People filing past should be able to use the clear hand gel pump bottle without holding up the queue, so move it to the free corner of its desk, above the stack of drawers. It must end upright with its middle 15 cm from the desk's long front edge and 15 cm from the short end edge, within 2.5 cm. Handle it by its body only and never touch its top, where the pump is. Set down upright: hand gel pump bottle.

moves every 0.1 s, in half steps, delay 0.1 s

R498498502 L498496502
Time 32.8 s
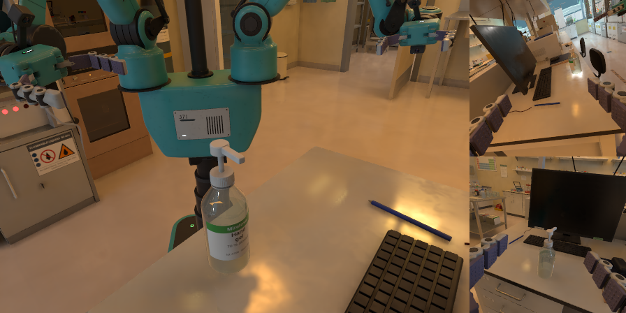C529 R446529365590512459457511410116e409449452 L597535429445511417418513556116e569455492

R510506502502504506500
R532520500506508514500
R552534498512514524500
R564544496516518532500
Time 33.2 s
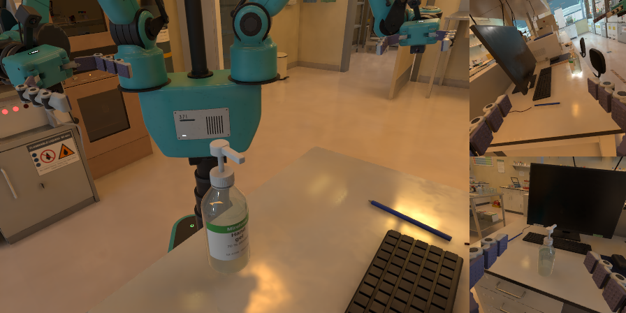C529 R448530364589515457456511411116e410448453 L597535428445511417418513556116e569455492

R566546495518522536500
R562546496518524538500
R558546494518524540500
R556544492518524540500
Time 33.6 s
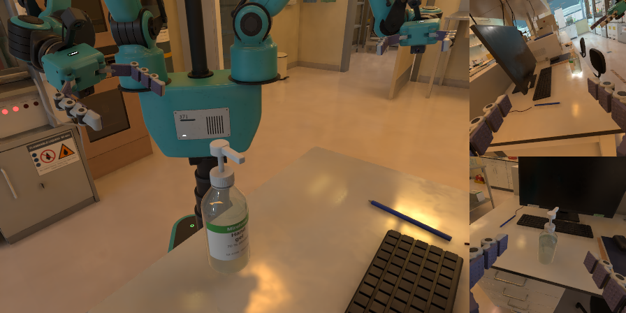C529 R461539363578538450443510419116e418444459 L597535428445511417418513556116e569455492

R558546488520524540500
R560548486518524540500
R556548482516522534500
R550544478510516526500
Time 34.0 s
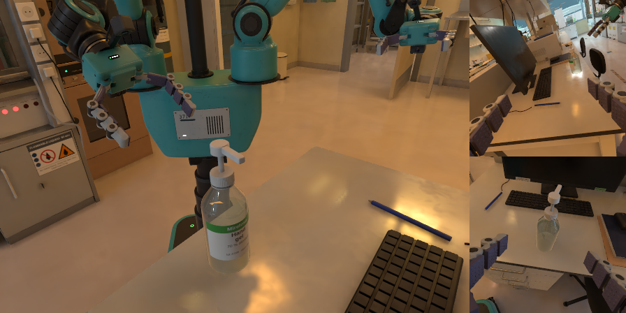C529 R471548361560559446431504428116e425441465 L597535429445511417418513556116e568455492

R536532480506510516500
R520518488502506510500
hold
hold
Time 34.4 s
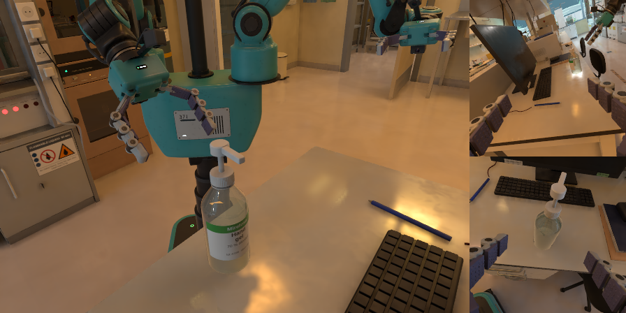C529 R477553358551567445427500432116e430442462 L597535428445511417418513556116e568455492

R498498504500500500500
hold
R500500500
R508514488
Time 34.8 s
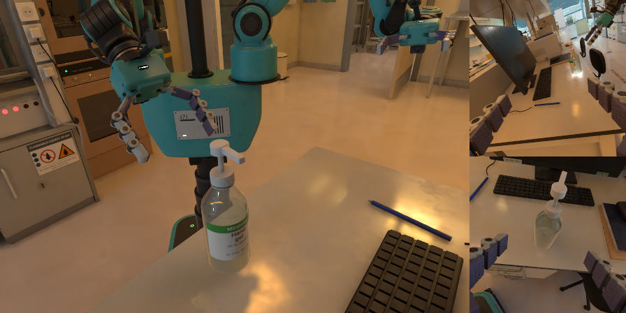C529 R477553358550567445426500432116e431442462 L597535429445511417418513556116e568455492

R520528476
R534546462
R542556454502500500500
R542558452
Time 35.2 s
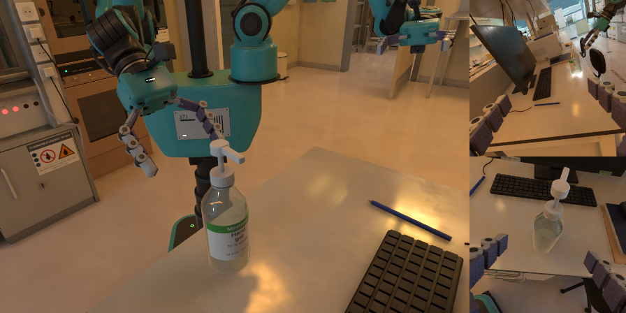C529 R481559353550567445426500432116e433445456 L597535429445511417418513556116e568455492

R540554454
R536548460
R532544464
R530538470
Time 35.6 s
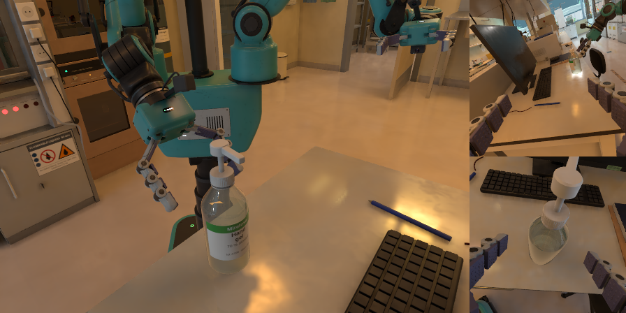C529 R487568345550567446426500432116e437453445 L597535428445511417418513556116e568455492

R526532474500500500460
R520526478500500500460
R514520484500500500460
R508512490
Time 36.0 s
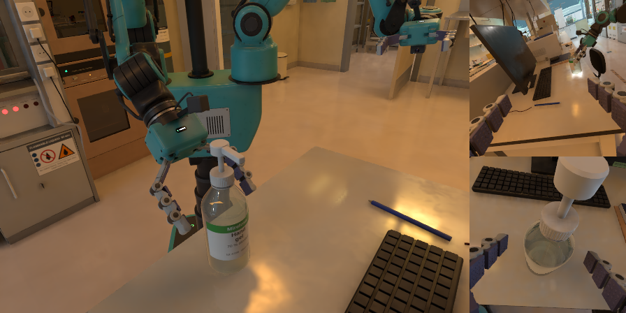C529 R492574341550567446426500432111e441459439 L597535428445511417418513556116e568455492

R504504496500500500460
R500498500500500500460
R498498502500500500490
R498498502500500500490
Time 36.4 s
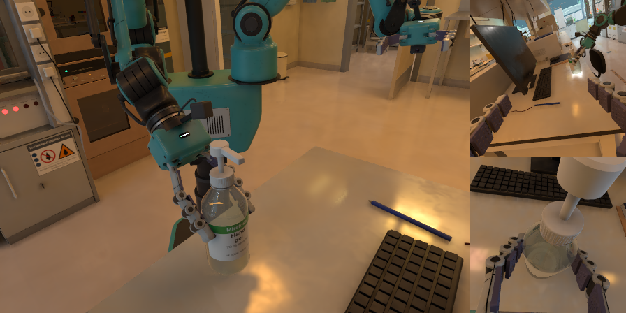C529 R493575340550567446426500432068e442461437 L597535428445511417418513556116e568455492

R498496502500500500490
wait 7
R496494504
hold
hold
hold
R498472504
R500454504
R508442510
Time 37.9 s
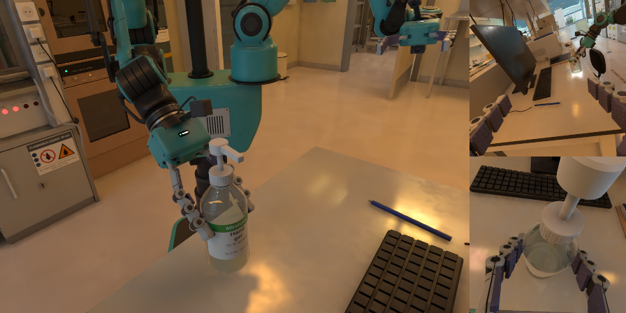C529 R493574340550567446426500432068e441460438 L597535428445511417418513556116e568455492

R514444516
R512458514
hold
R500488504
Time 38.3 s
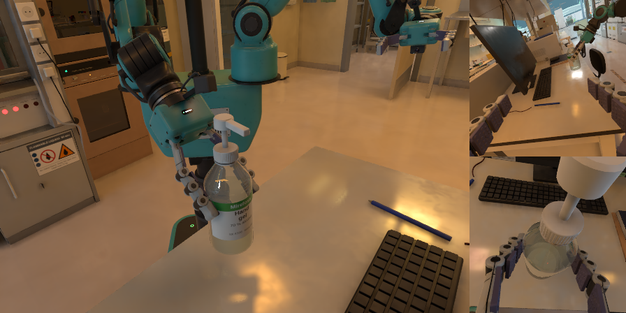C529 R495566342550568446426500432068e441455443 L597535429445511417418513556116e568455492

hold
hold
hold
R520494520500496498500
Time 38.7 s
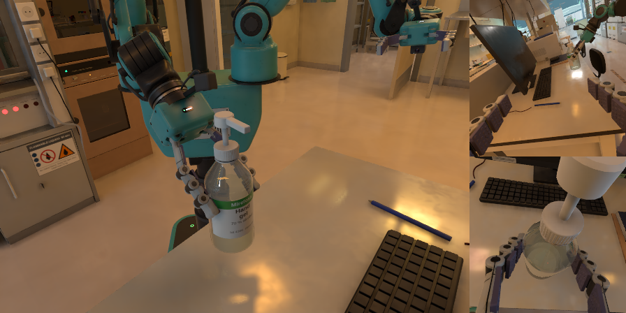C529 R495566342550567446426500432068e441455444 L597535428445511417418513556116e568455492

R544496536500494498500
R574496557500488500500
R597496573498484500500
R609498583500480500500
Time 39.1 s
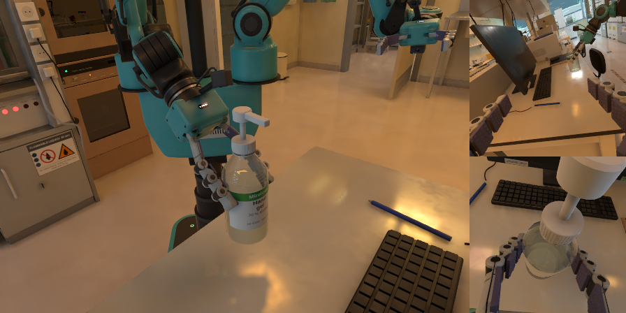C529 R503566347553567448429501429068e443454445 L597535428445511417418513556116e568455492

R613498587500478498500
R613498589500476498500
R611498587500474498500
R607496583500476500500
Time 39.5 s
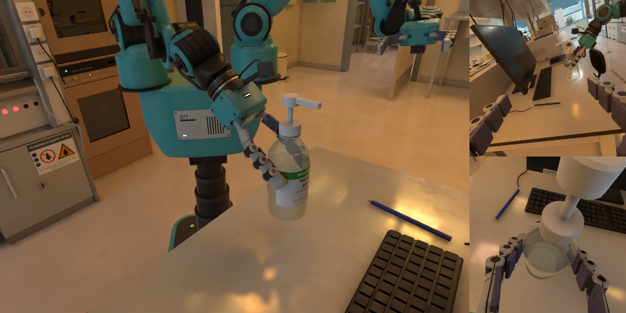C529 R522567361559567454438500421068e450454449 L597535428445511417418513556116e568455492

R601496579500478500500
R593496573500480500500
R585498567500482498500
R576498559500486498500
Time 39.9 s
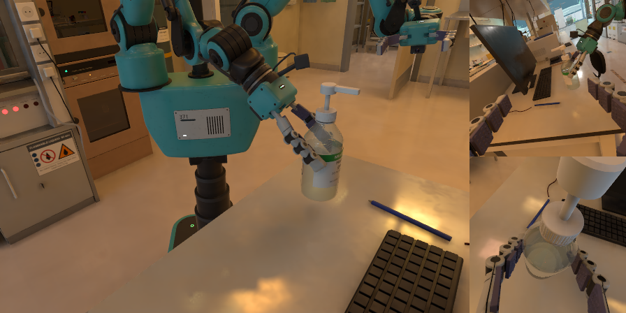C529 R539567374563567462448500414068e456454453 L597535428445511417418513556116e568455492

R568500553500490498500
R558506546500492500500
R546514540
R532524528
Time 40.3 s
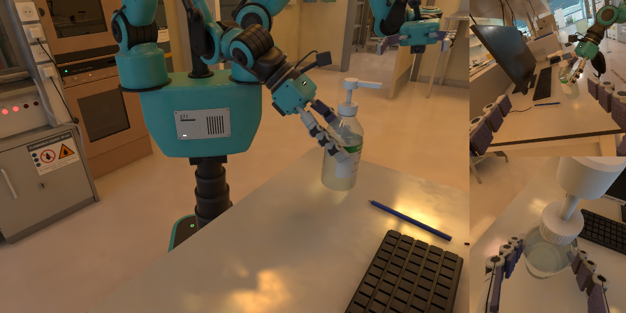C529 R550569382566567466453500411068e461455455 L597535428445511417418513556116e568455492

R518530520
R508528510
R502522506
R498512504
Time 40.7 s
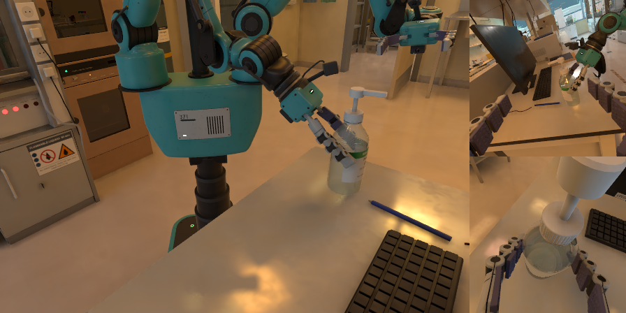C529 R554574385566567466454500411068e466459454 L597535428445511417418513556116e568455492

hold
hold
hold
hold
R498498502500500500540
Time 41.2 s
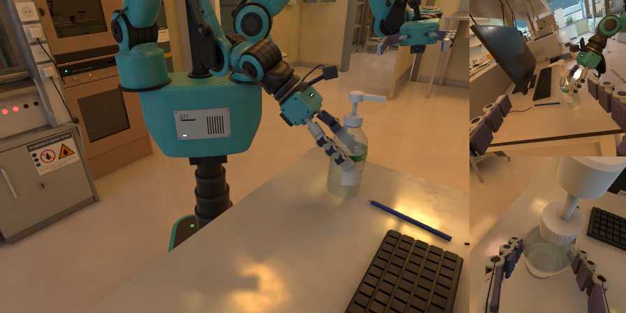C529 R554575385566567466454500411068e467460453 L597535428445511417418513556116e568455492

R498498502500500498540
R498498502500500498540
R498498502500500500540
R498496502500500500529
R498496502
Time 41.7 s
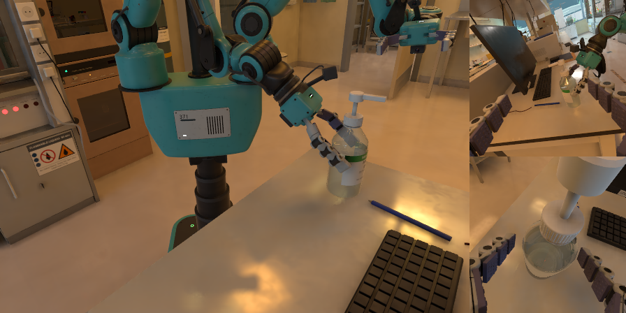C529 R554576385566567466454501411108e467460452 L597535428445511417418513556116e568455492

R496494502
R484482508
R470468516
R450450526
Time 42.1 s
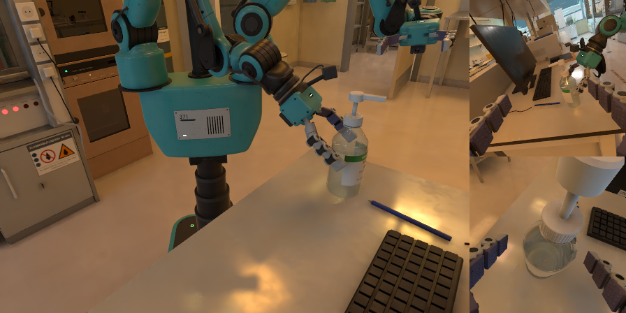C529 R553575385566567466454501411116e466460453 L597535428445511417418513556116e568455492

R436436534502500502500
R424426541504500510500
R422426541508500518500
R424430541510500522500
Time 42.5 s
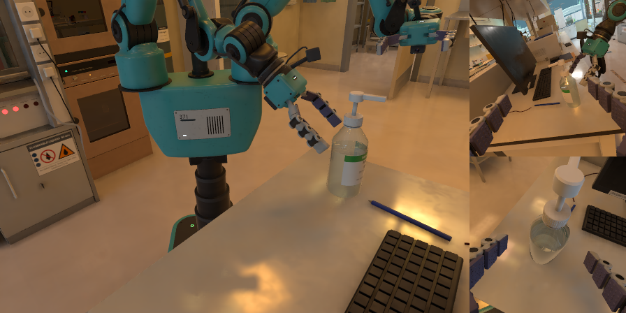C529 R544566390565568467454501411116e458451460 L597535428445511417418513556116e568455492

R432436537510500520500
R440446532508500516500
R450454526506500512500
R466470518504500508500
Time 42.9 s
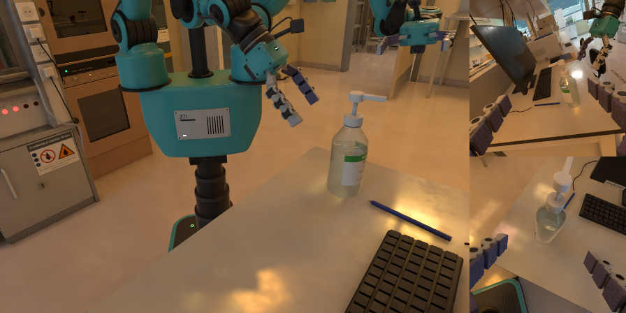C529 R534557395557576471454500411116e446442471 L597535429445511417418513556116e568455492

hold
hold
R498496502
hold
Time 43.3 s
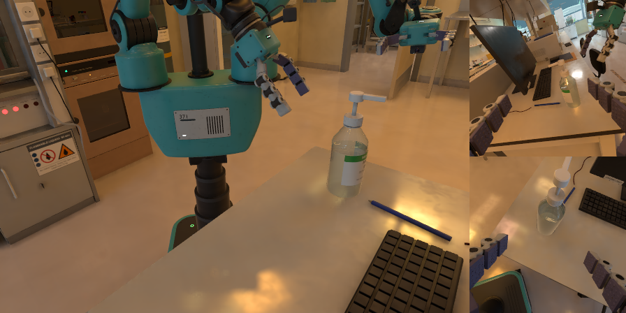C529 R529552398554580472454500411116e442440475 L597535428445511417418513556116e568455492

hold
hold
hold
hold
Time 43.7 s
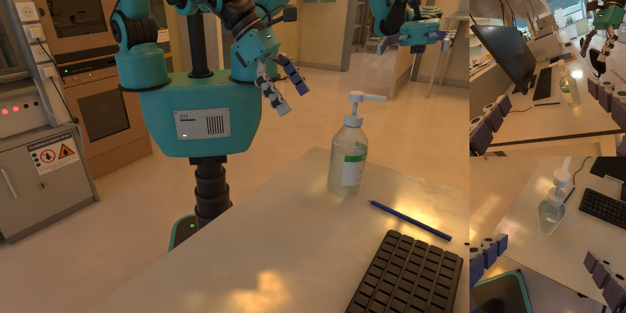C529 R529552398554580472454500411116e442440475 L597535428445511417418513556116e568455492

hold
hold
hold
hold
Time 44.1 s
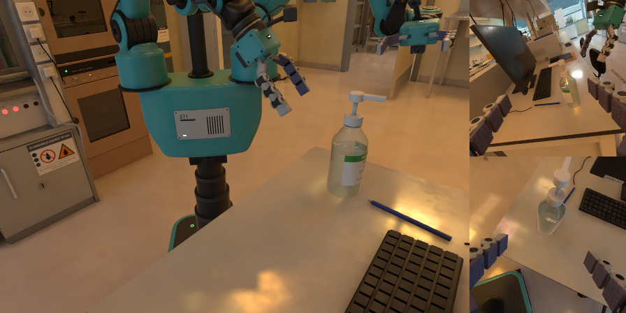C529 R529552398554580472454500411116e442440475 L597535428445511417418513556116e568455492

hold
hold
hold
hold
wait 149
done
